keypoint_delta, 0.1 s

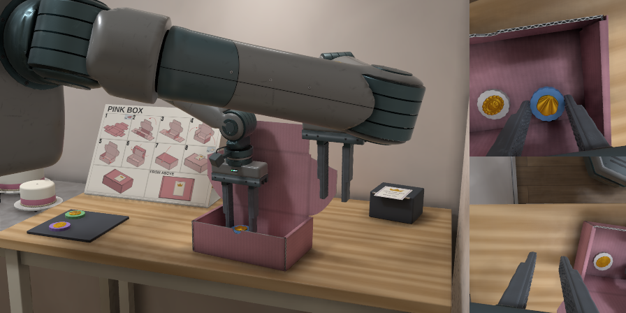R 209 354 1168, 3 100 6, -88 0 48, 36. L 15 489 1338, 3 100 7, -88 0 48, 52. Base. Camera 529, 0 23 97, 100 0 0

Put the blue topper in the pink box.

R500500500 L500504500504500498496500502 B500500500
